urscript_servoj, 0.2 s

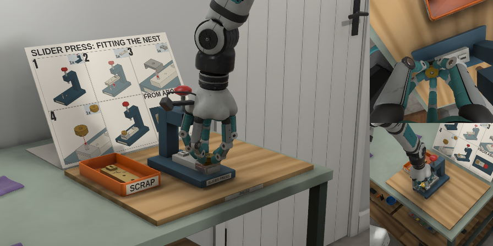R joints 8 44 109 -4 22 94, 571 -81 70, 9 -4 -100, -14 -99 3, 28, tips 0 -21 145, 20 -9 145, 17 16 146, -9 20 145, -20 -5 145. Torso joints 748. Base. Camera 120 996 475, 41 -87 -28, -91 -42 -1
servoj([0.1459, 0.7660, 1.9004, -0.0733, 0.3824, 1.6359])
rq_move(209)
set_thumb([0.000, -0.021, 0.145])
set_index([0.020, -0.009, 0.145])
set_middle([0.017, 0.016, 0.146])
set_ring([-0.009, 0.020, 0.145])
set_little([-0.020, -0.005, 0.145])
set_torso([0.748])
set_base([0.000, 0.000, 0.0000])

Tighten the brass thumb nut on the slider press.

servoj([0.1411, 0.7230, 1.9337, -0.0949, 0.3765, 1.6489])
rq_move(198)
set_thumb([0.000, -0.024, 0.145])
set_index([0.022, -0.008, 0.145])
set_middle([0.016, 0.019, 0.146])
set_ring([-0.013, 0.021, 0.145])
set_little([-0.023, -0.006, 0.145])
